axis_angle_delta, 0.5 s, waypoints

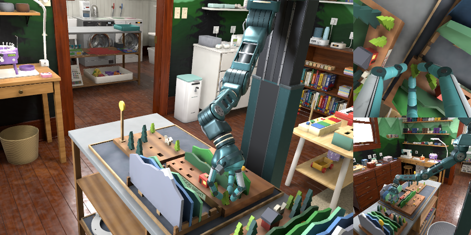R 551 369 83, -1 17 -99, 2 -99 -17, 29, tips 0 -22 152, 20 11 152, -20 12 152. Base. Camera 1149 875 645, -56 -74 -39, -81 58 6

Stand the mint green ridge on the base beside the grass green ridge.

position: 1.6 -2.0 2.9; rotation: -0.32 -0.33 -0.89 4.3; gripper: 2.9; thumb: 0.0 -0.1 0.0; index: 0.0 0.0 0.0; middle: 0.0 0.0 0.0
base: 0.0 0.0 0.0
